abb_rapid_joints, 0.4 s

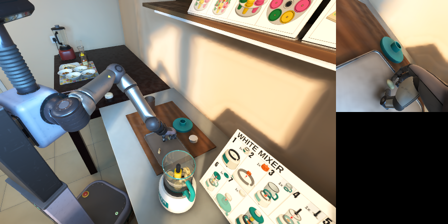R joints 101 -10 -48 119 151 -51 -108, 392 -394 12, 1 0 -100, 83 -56 1, 15, tips 14 20 90, 14 59 92, 5 37 62, -8 33 56. Torso joints 756. Base. Camera -191 -677 726, 70 35 -62, 44 -90 -1
MoveAbsJ [100.7,-9.6,-47.5,118.7,150.7,-50.8,-107.9], vmax, fine, tool0;
g_MoveTo 15.5;
Set_thumb [13.8,19.7,90.3];
Set_index [14.1,58.5,91.5];
Set_middle [4.8,37.0,61.9];
Set_ring [-8.1,33.5,55.6];
Set_torso [756.0];
Set_base [0.0,0.0,0.0];

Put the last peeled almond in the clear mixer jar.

MoveAbsJ [100.0,-9.7,-47.5,118.3,151.1,-50.7,-108.3], vmax, fine, tool0;
g_MoveTo 11.5;
Set_thumb [13.8,23.8,91.2];
Set_index [14.2,54.7,92.0];
Set_middle [4.7,37.0,62.0];
Set_ring [-8.1,33.4,55.4];
